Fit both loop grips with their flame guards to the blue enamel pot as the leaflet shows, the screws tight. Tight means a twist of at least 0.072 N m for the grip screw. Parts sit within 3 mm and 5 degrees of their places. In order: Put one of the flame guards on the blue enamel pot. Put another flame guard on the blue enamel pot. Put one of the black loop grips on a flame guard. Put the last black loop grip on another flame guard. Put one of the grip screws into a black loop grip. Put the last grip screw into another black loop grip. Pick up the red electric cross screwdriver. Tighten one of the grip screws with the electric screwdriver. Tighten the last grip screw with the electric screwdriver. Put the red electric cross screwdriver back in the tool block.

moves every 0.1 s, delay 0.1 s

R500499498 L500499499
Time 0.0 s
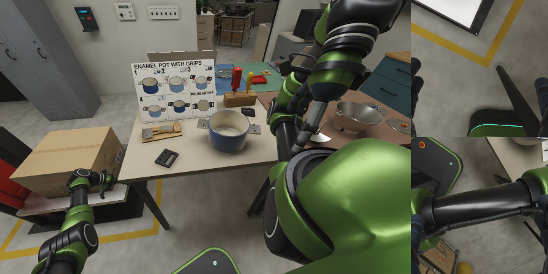C545 R553555315497600506538495592126t500425646i512574647m488574647e571578357 L370710351495599509587500549126t500575645i512426647m488426647e406630270

L500498499
R500496499e497498501 L500495499e499494501
R500492499e497494501 L500491499e499491501
R500487499e497489501 L500487498e499485501
R500483498e497485501 L500483498e499481501
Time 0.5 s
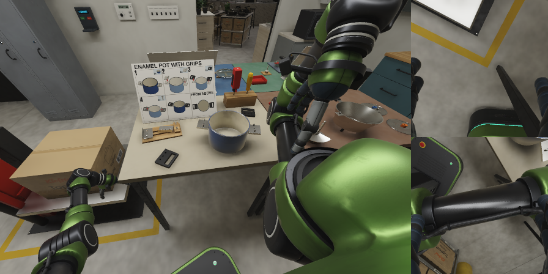C545 R553554315497600506538495592126t500425646i512574647m488574647e571577357 L370710351495600509587500549126t500575645i512426647m488426647e406630270

R500478498e497480501 L500479498e499476502
R500475498e497476501 L500474499e499474501
R500471498e497472501 L501470499e500474500
R500469498e497470501 L501468499e500474500
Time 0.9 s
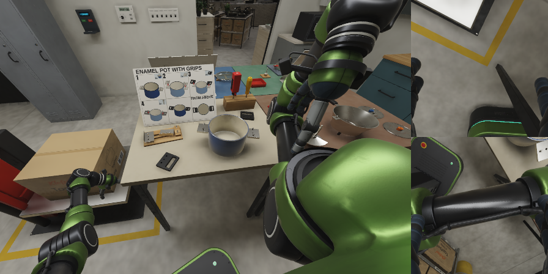C545 R553554315497600506538495592126t500425646i512574647m488574647e571577357 L370710351495600509587500549126t500575645i512426647m488426647e406630270

R500469498e497471501 L501470499e500473500
R499471498e497472501 L500471499e499473501
R499474499e497476501 L500474499e499473502
R499475499e497477501 L500474499e499473501
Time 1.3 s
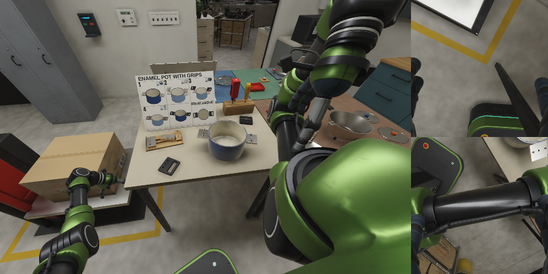C545 R553553315497600506538495592126t500425646i512574647m488574647e571576357 L370708351495600509587500549126t500575645i512426647m488426647e406630270

R500475499e497476501 L500474498e499473501
R500475498e497477501 L500474498e499472502
R500474498e497476501 L500474498e499472502
R500474498e497476501 L500475499e498472502
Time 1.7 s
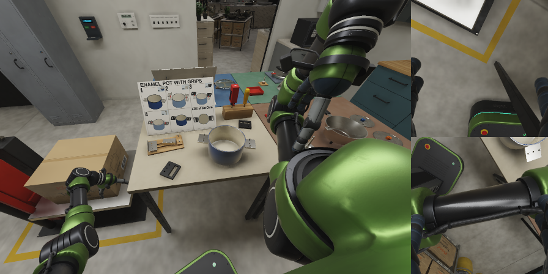C545 R553553315497600506538495592126t500425646i512574647m488574647e571576357 L370708351495600509587500549126t500575645i512426647m488426647e407631269

R500475498e497476501 L500474499e499473502
R500475498e497477501 L500475499e499473502
R500475498e497477501 L500475499e499473502
R500475498e497477501 L500475499e499473502
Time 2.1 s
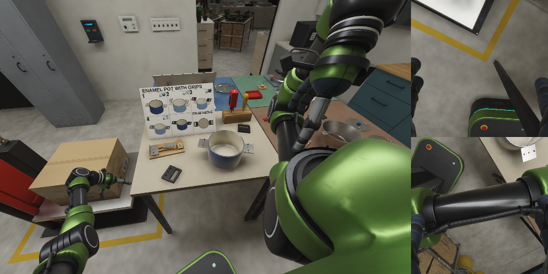C545 R553553315497600506538495592126t500425646i512574647m488574647e571576357 L370708351495600509587500549126t500575645i512426647m488426647e406631270

R500475498e497477501 L500475499e499473502
R500475498e497477501 L500474498e499474501
R500475498e497477501 L501475498e499473501
R500475498e497477501 L500475498e499472502
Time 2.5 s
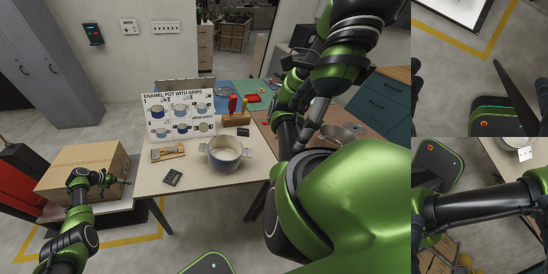C545 R553553315497600506538495592126t500425646i512574647m488574647e572575357 L370708351495599509587500549126t500575645i512426647m488426647e406630270

R500475498e496477501 L500475499e499471502
R500475498e496477501 L500474499e498472502
R499474499e496476501 L500473499e499473501
R499474498e496476501 L500474498e499473501
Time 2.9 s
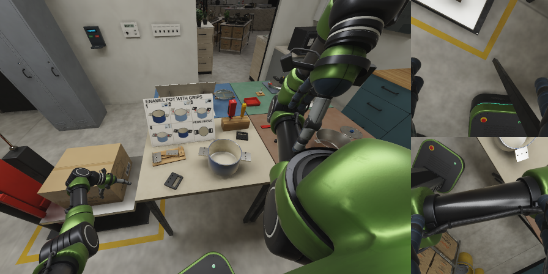C545 R553553315497600506538495592126t500425646i512574647m488574647e572576357 L370708351495599509587500549126t500575645i512426647m488426647e406630270

R500475498e497477501 L500475498e499472502
R500475498e497476501 L500474498e499472502
R500475498e497478501 L500475499e499472502
R500475498e496477501 L501474499e499473502
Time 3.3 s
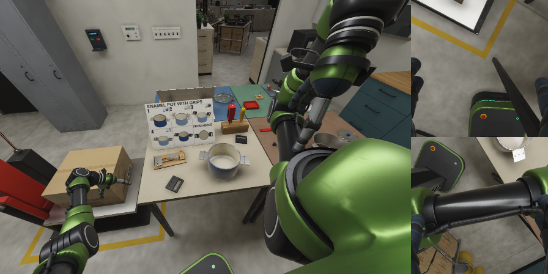C545 R553553315497600506538495592126t500425646i512574647m488574647e572576357 L370708351495600509587500549126t500575645i512426647m488426647e406631269

R500475498e497477501 L501475499e499473502
R500475498e497477501 L500474498e499473502
R500475498e497477501 L500475498e498472502
R500475498e496477501 L500475498e498472502
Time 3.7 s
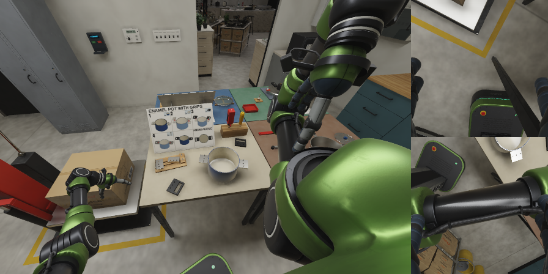C545 R553553315497600506538495592126t500425646i512574647m488574647e572576357 L370708351495600509587500549126t500575645i512426647m488426647e407631269

R499474498e496476501 L500474498e499472502
R499474498e496476501 L500473499e499472502
R500475498e496477501 L500474499e498472502
R500475498e497478501 L500475499e498472502
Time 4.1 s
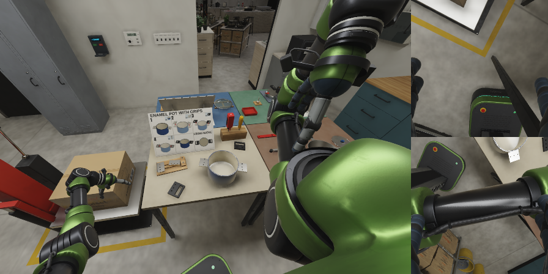C545 R553553315497600506538495592126t500425646i512574647m488574647e571576357 L370708351495599509587500549126t500575645i512426647m488426647e407631269

R500477498e497479501 L500477498e498472503
R500479498e496482500 L500479498e498471503
R500484498e496486500 L500483498e497473504
R500488498 L500488498e498479503
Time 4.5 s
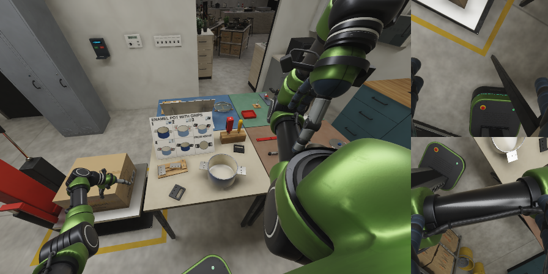C545 R553553315497600506538495592126t500425646i512574647m488574647e572576357 L370709351495600509587500549126t500575645i512426647m488426647e406630270

L501493498e498488503
hold
hold
hold
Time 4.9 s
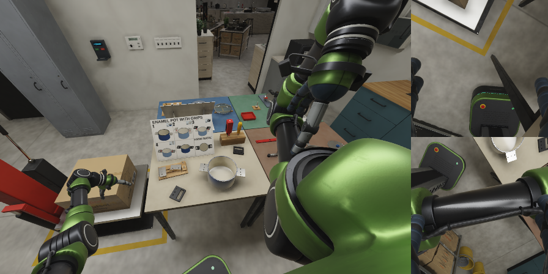C545 R553555315497600506538495592126t500425646i512574647m488574647e572578357 L370710351495600509587500549126t500575645i512426647m488426647e406630270

hold
R499499498
R498500498499500501500
R497501499498500502500
R496502499497499503500
R494503500497499504500
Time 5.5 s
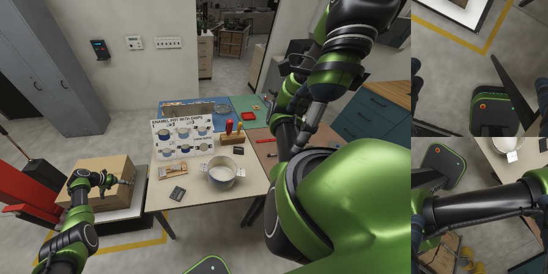C545 R553555315496600505538497592126t500425646i512574647m488574647e571579357 L370710351495600509587500549126t500575645i512426647m488426647e406630270

R492504501496499506500
R491505501494499507500
R490506501493499509500
R488507502492499510500
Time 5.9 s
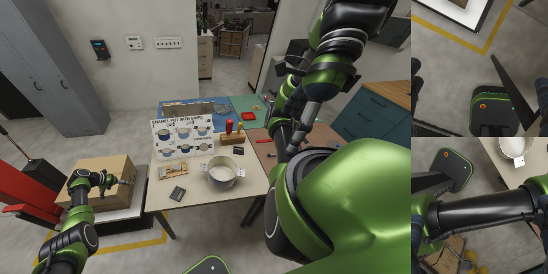C545 R550557316490600500537504593126t500425646i512574647m488574647e571583356 L370710351495600509587500549126t500575645i512426647m488426647e406630270

R486508503492500511500
R485509504491500512500
R483509504490500513500
R482510505489500514500
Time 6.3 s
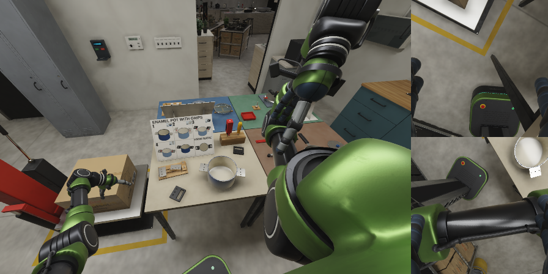C545 R546559317478597490535517592126t500425646i512574647m488574647e570592354 L370710351495600509587500549126t500575645i512426647m488426647e406630270

R480510506489501515500
R479511508488502516500
R478511509488502517500
R477512510487503518500
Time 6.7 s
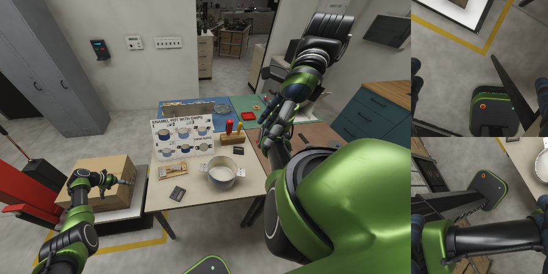C545 R539563319461589478531535588126t500425646i512574647m488574647e567605350 L370710351495600509587500549126t500575645i512426647m488426647e406630270

R476512512487505519500
R475513514487506520500
R474514516487508520500
R472515518486509521500
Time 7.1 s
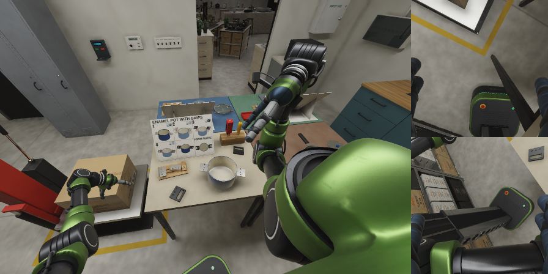C545 R530567324441574467525555580126t500425646i512574647m488574647e564620342 L370710351495600509587500549126t500575645i512426647m488426647e406630270

R469515520485511521500
R464514523484512522500
R457513526483515523500
R447512531482518524500
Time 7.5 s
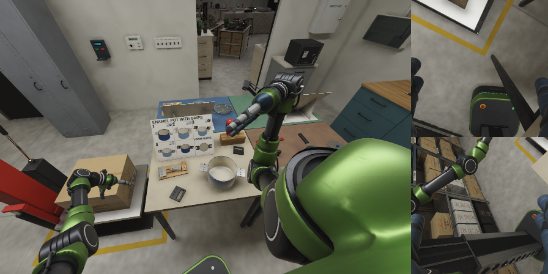C545 R519572331421550464517574566126t500425646i512574647m488574647e558636330 L370710351495600509587500549126t500575645i512426647m488426647e406630270

R436511536481522524500
R426513542480526523500
R419518547480531521500
R419527548482535516500
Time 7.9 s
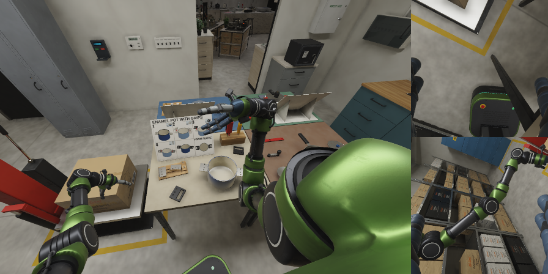C545 R498575344404518477506589544126t500425646i512574647m488574647e547649312 L370710351495600509587500549126t500575645i512426647m488426647e406630270

R424538545485539510500
R434551539488541504500
R445563531491543497500
R459572522495543491500
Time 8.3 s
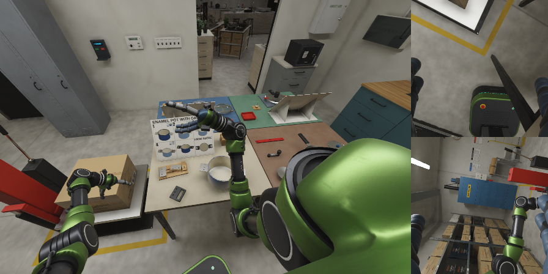C545 R471587362402502517506597523126t500425646i512574647m488574647e540658291 L370710351495600509587500549126t500575645i512426647m488426647e407630270

R474576511500543485500
R490577499506543480500
R505572487511541475500
R520563477516539472500
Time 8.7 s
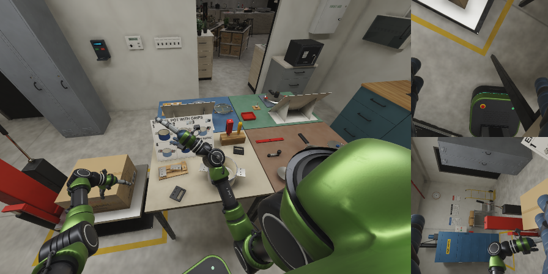C545 R460613370424515563529595512126t500425646i512574647m488574647e544661268 L370710351495600509587500549126t500575645i512426647m488426647e407630270

R533548467520537470500
R544532459525535469500
R551514452530532469500
R555498447533529471500
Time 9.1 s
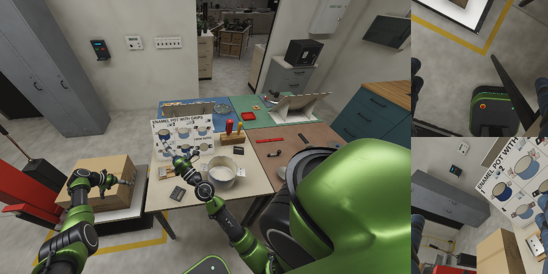C545 R470632361466517593565576510126t500425646i512574647m488574647e560658252 L370710351495600509587500549126t500575645i512426647m488426647e407630271

R555484444535527476500
R551477446533525483500
R544482457526523493500
R530502479511522506500
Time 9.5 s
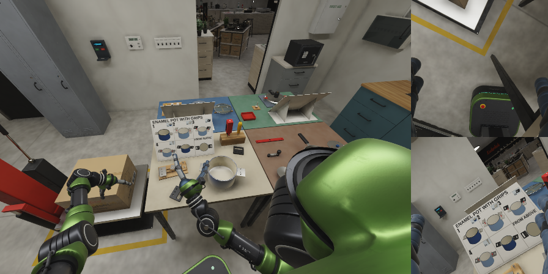C545 R489628342500484599588547508126t500425646i512574647m488574647e581650249 L370710351495600509587500549126t500575645i512426647m488426647e406630271

R512528506494520519500
R492548525480517527500
R477557534473514530500
R467558532470511530500
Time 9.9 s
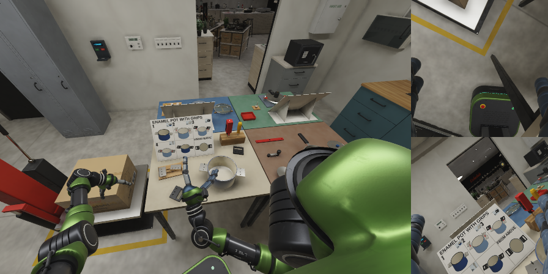C545 R496634340525483595580559489126t500425646i512574647m488574647e578653256 L370710352495599509587500549126t500575645i512426647m488426647e406630271

R461556528470510529500
R457552522470508527500
R454547516471508525500
R452542511472507523500
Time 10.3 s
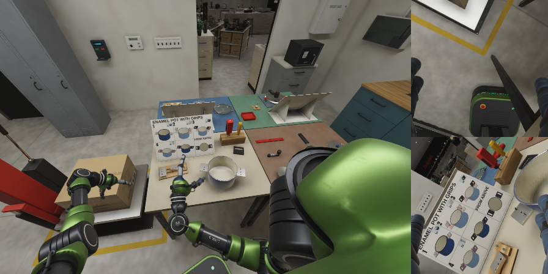C545 R485655350536526590553573457126t500425646i512574647m488574647e556660264 L370710351495600509587500549126t500575645i512426647m488426647e407630270

R450536506473507522500
R450531502473507520500
R449525498474506518500
R450519495475505516500
